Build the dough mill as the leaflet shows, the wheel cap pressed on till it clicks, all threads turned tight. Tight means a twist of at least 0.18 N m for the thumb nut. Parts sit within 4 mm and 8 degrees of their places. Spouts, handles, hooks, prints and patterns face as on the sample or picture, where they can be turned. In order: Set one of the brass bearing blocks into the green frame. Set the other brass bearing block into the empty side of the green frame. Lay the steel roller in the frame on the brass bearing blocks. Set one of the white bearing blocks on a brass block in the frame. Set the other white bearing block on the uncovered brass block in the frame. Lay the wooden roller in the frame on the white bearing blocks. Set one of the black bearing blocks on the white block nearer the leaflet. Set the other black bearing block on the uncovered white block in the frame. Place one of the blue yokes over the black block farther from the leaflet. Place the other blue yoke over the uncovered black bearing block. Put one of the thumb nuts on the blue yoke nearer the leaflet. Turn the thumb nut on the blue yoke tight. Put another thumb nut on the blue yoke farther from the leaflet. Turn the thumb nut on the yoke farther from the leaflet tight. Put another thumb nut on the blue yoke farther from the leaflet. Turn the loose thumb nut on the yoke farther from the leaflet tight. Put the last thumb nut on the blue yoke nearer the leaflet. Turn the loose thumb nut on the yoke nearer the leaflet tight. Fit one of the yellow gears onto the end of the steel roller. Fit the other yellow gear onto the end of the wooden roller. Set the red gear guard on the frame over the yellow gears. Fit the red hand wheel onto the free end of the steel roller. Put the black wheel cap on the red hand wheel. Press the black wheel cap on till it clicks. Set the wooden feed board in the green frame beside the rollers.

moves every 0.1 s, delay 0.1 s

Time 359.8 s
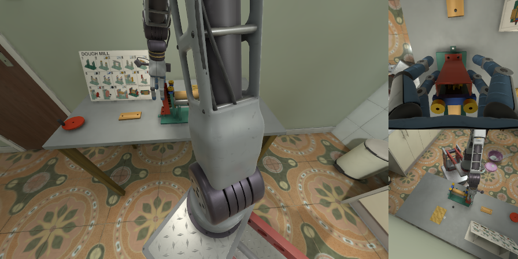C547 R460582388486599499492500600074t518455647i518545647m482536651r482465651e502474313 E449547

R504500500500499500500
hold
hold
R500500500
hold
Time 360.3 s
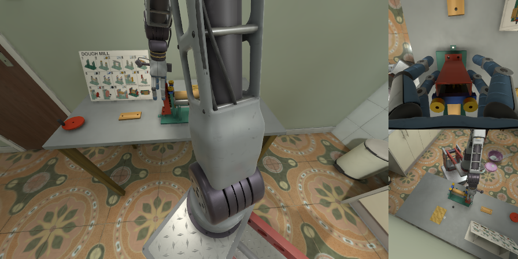C547 R461582388486599499492500600074t518455647i518545647m482536651r482465651e502474313 E449547

hold
R499500500
R498501501
R498502501
R499503500
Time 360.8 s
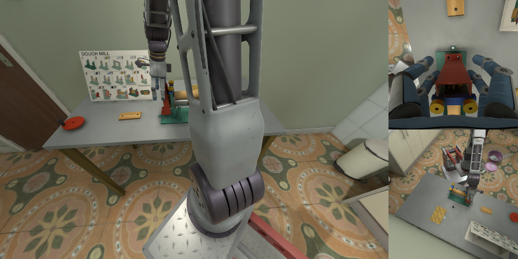C547 R461582388486599499492500600074t518455647i518545647m482536651r482465651e502474314 E449547

R500503500
R500503500
R500502500
R500502500
hold
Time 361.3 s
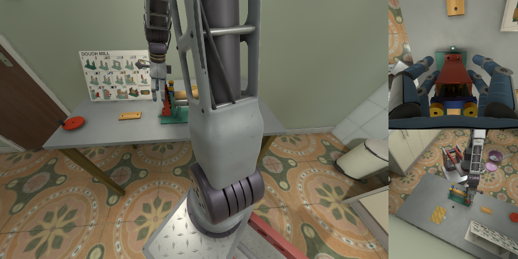C547 R460584388486599499491500600074t518455647i518545647m482536651r482465651e502474314 E449547

hold
hold
R500504500
R500509499
R500509499
R500505499
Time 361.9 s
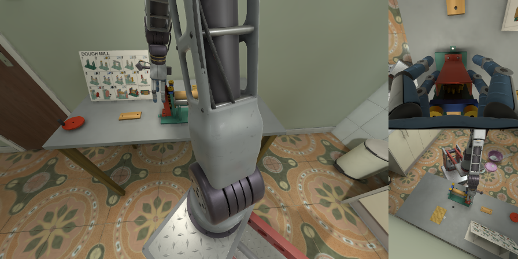C547 R460586388486599499491500600074t518455647i518545647m482536651r482465651e501475315 E449547

R500502500
hold
hold
Rm500509500r500489500
Rm500514499r500483499
Rm500517499r500481499
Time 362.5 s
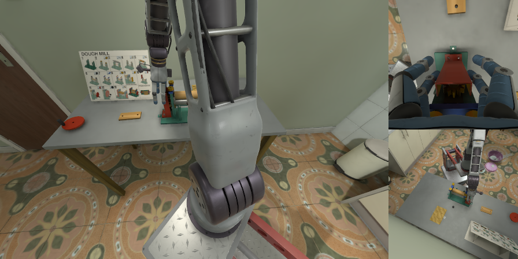C547 R460587388486599499492500600074t518455647i518545647m482537652r482463651e501475316 E449547

Rm500505498r500494498
Rm500499498r500501498
Rm500498498r500502498
Rm500498498r500503498
Rm500497498r500504498
Rm500497498r500504498
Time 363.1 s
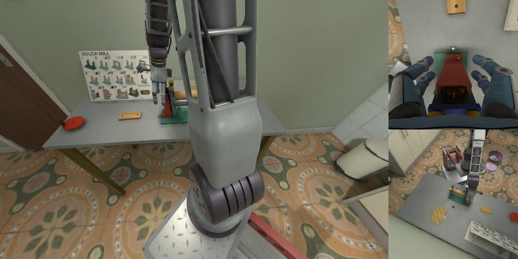C547 R460587388486599499491500600074t518454647i518545647m482546648r482453648e501475316 E449547

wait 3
R493493500t500496500i500504500m500505500r500495500
R484485499500499500500t500493500i500508500m500509500r500492500
R471480497501491500500t500490500i500510500m500511500r500489500
R462481495503480499500t500489500i500511500m500512500r500489500
R452491493504467499500t500491500i500510500m500510500r500490500
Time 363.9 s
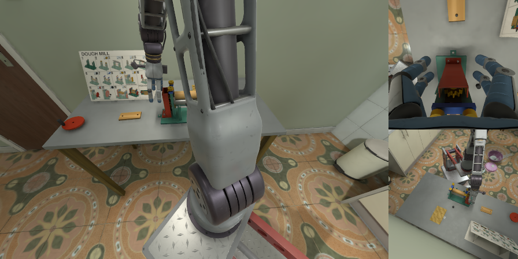C547 R454583387486599499487500599089t518447647i518552647m482552647r482448647e500475315 E449547

R446501492505458499500
R444508492506453499500
R445509492506451499500
R448510492506450499500
R451511492505449499500
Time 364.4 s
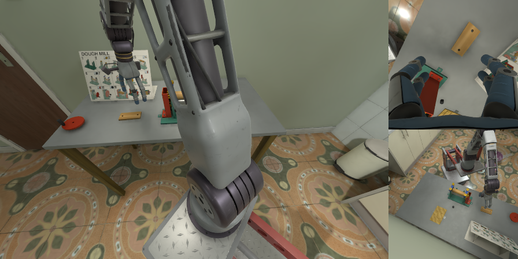C547 R428582383490599499425493566107t518439647i518562647m482561647r482439647e487479317 E449547

R453510492505449499500
R454510493504449499500
R455509493504449499500
R456510493504450499500
R455510492504450499500
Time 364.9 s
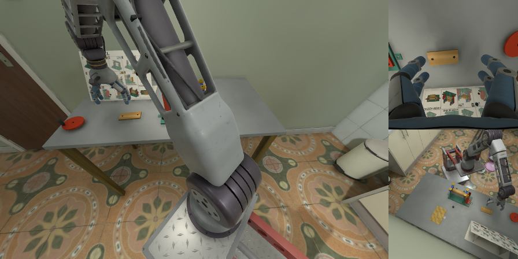C547 R404587380493600499402493482107t518438647i518562647m482562647r482438647e472487321 E449547

R455511493503449499500
R454511493503449499500
R454511493503449499500
R452512492502449499500
R450513491502449498500
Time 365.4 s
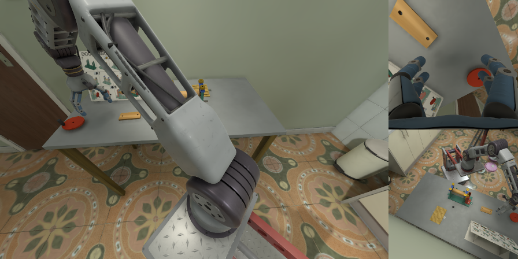C547 R381592376496600500453498412107t518438647i518562647m482562647r482438647e456499324 E449547

R448514491502450498500
R447515491501451499500
R449518493500457499500
R453519493500464499500
R465520495501475500500
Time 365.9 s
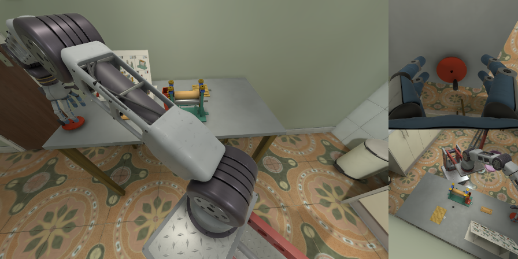C547 R355600372500600499535499406107t518438647i518562647m482562647r482438647e436524325 E449547

R480521496
R492515499500497501500
hold
hold
hold
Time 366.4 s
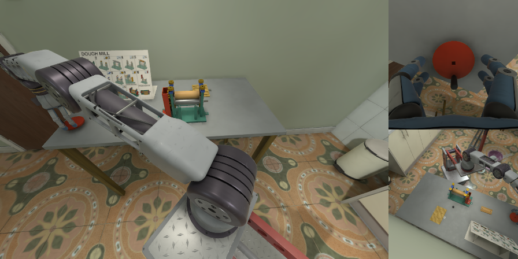C547 R346608370500600499556499417107t518438647i518562647m482562647r482438647e428541326 E449547

hold
R501505500t500502500i500499500m500499500r500501500
R501511500t500505500i500496500m500496500r500504500
R501514500500499500500
R500513500i500496500m500496500r500504500
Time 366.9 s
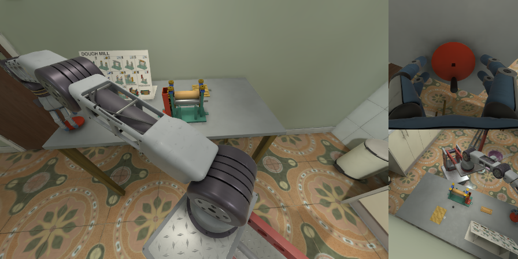C547 R346611370500600500556500417102t518442647i518560647m482559647r482441647e429540326 E449547

R500509500i500496500m500496500r500504500
R500506501t500501500i500496500m500496500r500504500
Rt500502500i500496500m500496500r500505500
Rt500503500i500496500m500496500r500505500
Rt500503500i500496500m500496500r500505500
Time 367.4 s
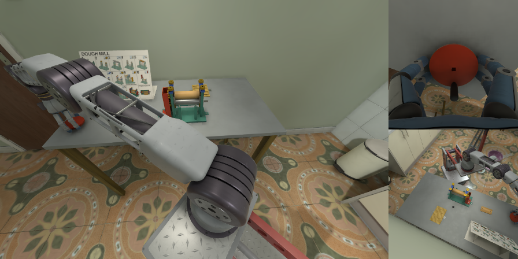C547 R346614370500600499556500417093t518445647i518554647m482554647r482447647e428541326 E449547

Rt500503500i500496500m500496500r500505500
Rt500503500i500496500m500501500r500499500
Rt500503500i500501500m500501500r500499500
Rt500504500
Rt500512499i500480499m500480499r500521499
Rt500526497i500457493m500458494r500541494
Rt500538492i500443483m500444484r500555484
Ri500445484m500446485
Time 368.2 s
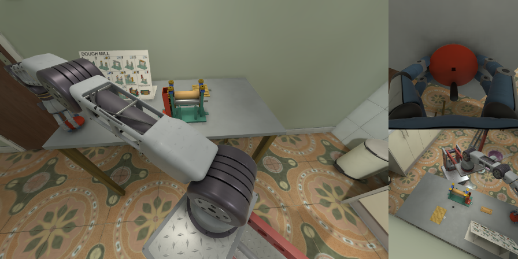C547 R346614370500600499556500417083t518451647i518549647m482550647r482450647e428541326 E449547

hold
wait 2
R500490500500502501500
R503479500500505502500
R514464502500510504500
R526456503499515506500
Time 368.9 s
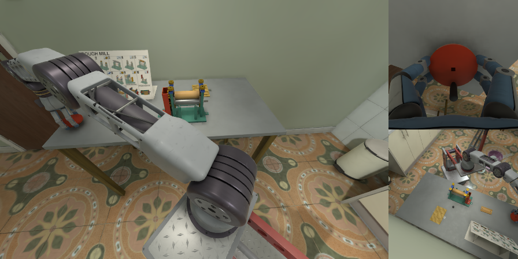C547 R347609370498600500552501415082t519451647i518549647m482549647r482451646e430538326 E449547

R536451505498519508500
R539455505497520508500
R542457505496521508500
R542458505496522509500
R543458505495523509500
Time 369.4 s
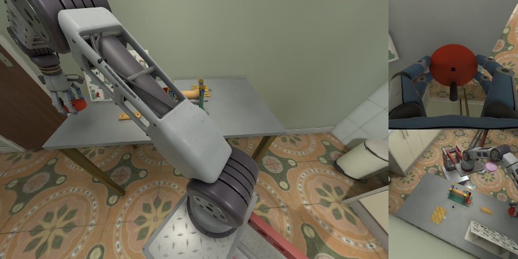C547 R365587373484599498521502402082t519451646i518549647m482549647r482451647e449506323 E449547

R543459505493524509500
R545461506492525510500
R548464506491525510500
R550468506490525510500
R552471507488526510500
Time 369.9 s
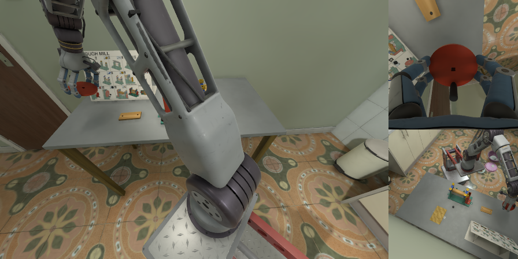C547 R387567375466594497478489403082t519451646i518549647m482549647r482451646e473484317 E449547

R554475507487526511500
R556478507486526511500
R556482507485526510500
R557484508483526510500
R558487508481525511500
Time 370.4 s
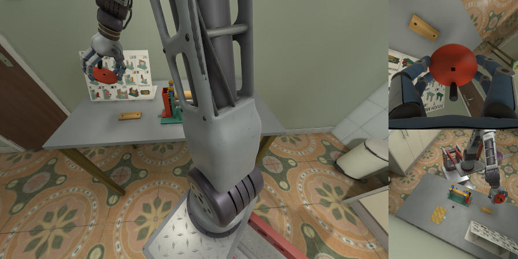C547 R415556379447584496443460428082t519451646i518549647m482549647r482451646e496473308 E449547

R559489507480524511500
R558491507479523511500
R558493507479523511500
R559495508477522510500
R559496507476521510500
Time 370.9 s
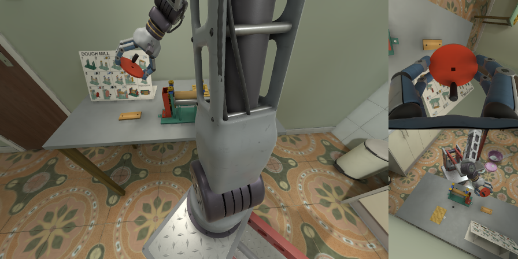C547 R444550382428570494433429476082t519451646i518549647m482549647r482451646e510469303 E449547

R559498508475519510500
R559500507475518511500
R559501508474517510500
R559502507473516510500
R559504508473514510500
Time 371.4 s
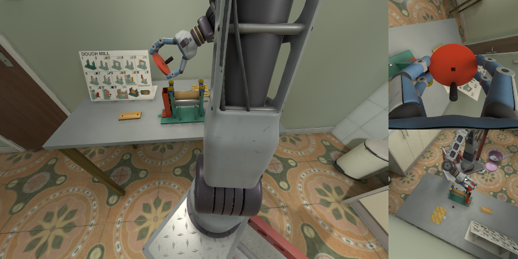C547 R473549386415552493449420531082t519451646i518549647m482549647r482451646e519470307 E449547

R559505508473513510500
R559507508473511509500
R558508507473510509500
R558511508473509509500
R557514507473508509500
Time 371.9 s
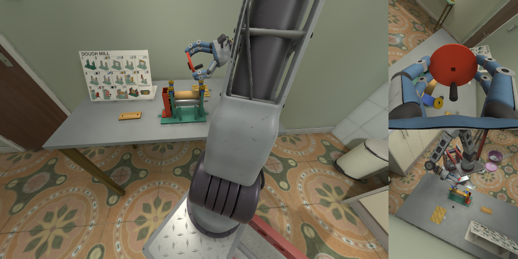C547 R503551390406533492473439574082t519451646i518549646m482549647r482451646e533476321 E449547

R556519507474506509500
R553523507475505508500i501446484m501447485r501554484
R547532507476504508500i501446484m501447485r501554484
R540540505477504507500t499537493i501446484m501447485r501554484
R526550503478503507500i501446484m501447485r501554484
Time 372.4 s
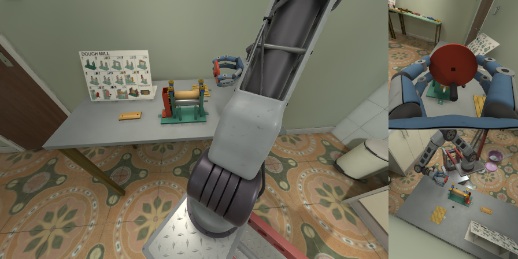C547 R530563393401514491488475596082t519451646i518549646m482549647r482451646e552491336 E449547

R512555501480502507500i501446484m501447485r501554484
R501559501481501506500i501446484m501447485r501554484
R496557500483501505500i501446484m502447485r502554484
R487548499489500503500i502446484m502447485r502554484
R479536498495500501500i502446484m502447485r502554484
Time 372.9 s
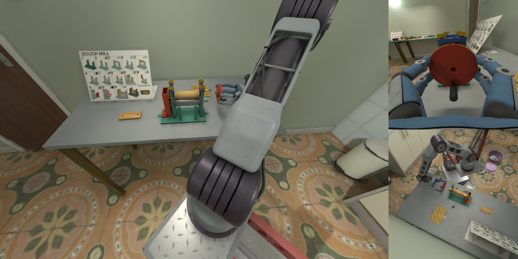C547 R534590394400501492492507599082t519451647i518549646m482549647r482451646e566512351 E449547

R478519498499500500500i502446484m502447485r502554484
R483507498i502446484m502447485r502554484
Ri502446484m502447485r502554484
R497499500i502446484m502447485r502554484
Ri502446484m502447485r502554484
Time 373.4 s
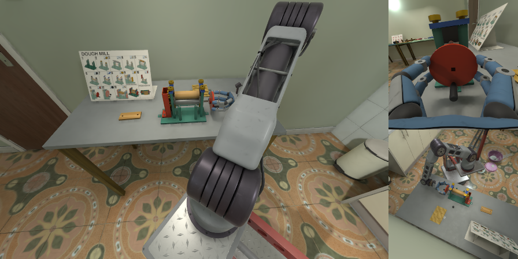C547 R526597393400500492492509599082t519451647i518549646m482549647r482451646e564517356 E449547

Ri502446484m502447485r502554484
Ri502446484m502447485r502554484
Ri502446484m502447485r502554484
Ri502446484m502447485r502554484
Ri502446484m502447485r502554484
R500500500i502446484m502447485r502554484
Ri502446484m502447485r502554484
R499500500i502446484m502447485r502554484
R497500500i502446484m502447485r502554484
R495500500i502446484m502447485r502554484
R494500499i502446484m502447485r502554484
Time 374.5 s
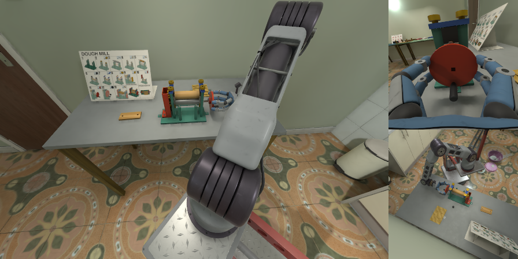C547 R525597393400500492492509599082t519451647i518549646m482549647r482451646e563517356 E449547

R495500499i502446484m502447485r502554484
R495500500i502446484m502447485r502554484
R496500500i502446484m502447485r502554484
Ri502446484m502447485r502554484
Ri502446484m502447485r502554484
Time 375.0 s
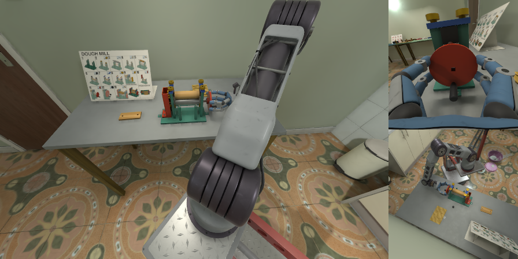C547 R523597393400500492492509599082t519451647i518549646m482549647r482451646e562516356 E449547

Ri502446484m502447485r502554484
Ri502446484m502447485r502554484
R499500500i502446484m502447485r502554484
R496500500i502446484m502447485r502554484
R493500499i502446484m502447485r502554484
R491500499i502446484m502447485r502554484
R491500499i502446484m502447485r502554484
R492500500i502446484m502447485r502554484
